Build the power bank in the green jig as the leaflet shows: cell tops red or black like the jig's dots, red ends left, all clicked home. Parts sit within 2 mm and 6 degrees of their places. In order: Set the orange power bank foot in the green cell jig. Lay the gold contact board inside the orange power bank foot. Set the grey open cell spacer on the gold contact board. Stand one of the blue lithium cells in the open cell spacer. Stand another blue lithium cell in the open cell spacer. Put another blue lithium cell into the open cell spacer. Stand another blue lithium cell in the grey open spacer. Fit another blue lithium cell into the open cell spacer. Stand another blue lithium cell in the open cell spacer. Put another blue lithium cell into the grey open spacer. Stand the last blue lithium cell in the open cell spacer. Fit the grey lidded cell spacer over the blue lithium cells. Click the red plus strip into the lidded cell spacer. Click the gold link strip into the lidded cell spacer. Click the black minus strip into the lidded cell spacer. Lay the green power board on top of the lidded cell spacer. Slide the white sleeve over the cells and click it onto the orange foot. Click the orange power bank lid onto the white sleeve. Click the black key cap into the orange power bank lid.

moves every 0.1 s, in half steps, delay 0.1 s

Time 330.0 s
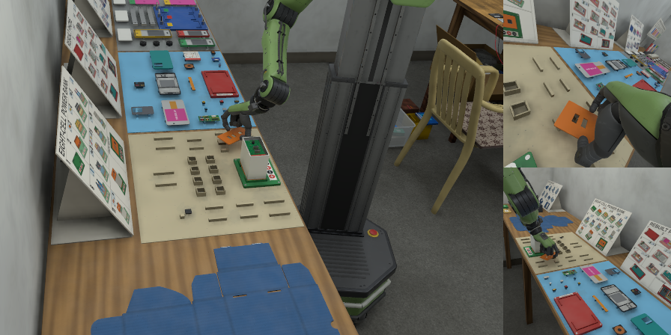C536 R505721598492599491428500570031t516515610i516578611m506545565r490542558e532638649

R504470492501492502500
R508452484501486502500t501517496i503484495m500500498r500500499
R512440473500476500500
R515434463500468497500
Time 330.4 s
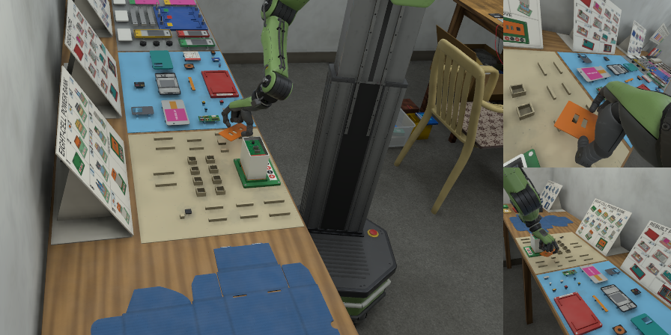C536 R506715596492599491424500565031t515515610i516578611m506545564r490543557e530636650

R517432459500466497500
R517434457499464498500
R517438457499464498500
R518442458500464500500
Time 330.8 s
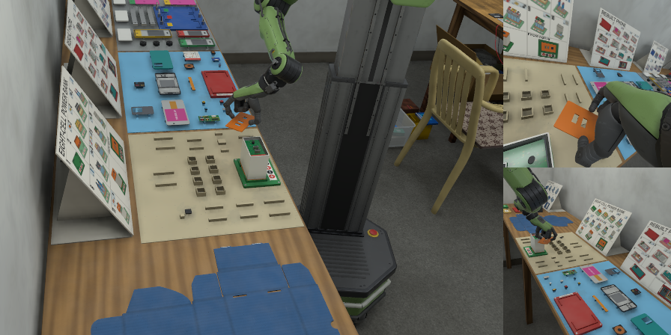C536 R509700587496599489410501544031t515516610i517578611m506545563r490543556e524631651

R518444458500464500500
R520446457500464500500
R520448457498464501500
R517450457498464501500
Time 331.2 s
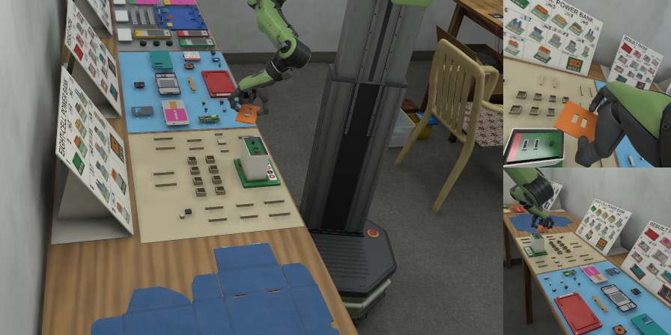C536 R513688578499599489402501518031t515516610i517578611m506545563r490543556e519628649

R520450457498464504500
R519454460498466504500
R516460462498468504500
R515472468498474504500
